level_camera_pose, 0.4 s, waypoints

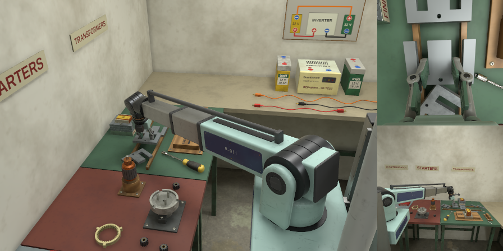R -218 829 1291, 7 94 33, 98 0 -20, 38. Base. Camera 890, -2 51 86, 100 3 0
R446707573507594533598500480038 B500500500

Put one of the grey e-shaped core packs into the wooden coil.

R485706575506594533598501480028
